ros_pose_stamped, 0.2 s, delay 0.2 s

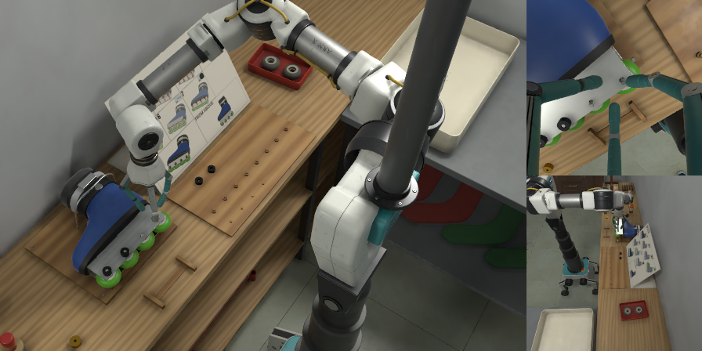R 505 36 122, 1 1 -100, -93 -36 -1, 34, tips 0 -23 200, 20 12 199, -20 12 199. Base. Camera -178 689 1487, 30 -52 -80, -84 -55 4
pose: {position: {x: 0.5051, y: 0.0360, z: 0.1224}, orientation: {x: -0.825, y: 0.566, z: 0.000, w: 0.005}}
gripper: {position: 0.0338}
thumb: {thumb_x: 0.0000, thumb_y: -0.0233, thumb_z: 0.1995}
index: {index_x: 0.0202, index_y: 0.0116, index_z: 0.1994}
middle: {middle_x: -0.0201, middle_y: 0.0120, middle_z: 0.1991}
base: {forward: 0.0000, left: 0.0000, turn_left: 0.000}

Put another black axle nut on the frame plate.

pose: {position: {x: 0.5122, y: -0.0877, z: 0.1221}, orientation: {x: -0.963, y: 0.269, z: -0.002, w: 0.002}}
gripper: {position: 0.0340}
thumb: {thumb_x: 0.0000, thumb_y: -0.0235, thumb_z: 0.1996}
index: {index_x: 0.0199, index_y: 0.0120, index_z: 0.1989}
middle: {middle_x: -0.0204, middle_y: 0.0122, middle_z: 0.1992}
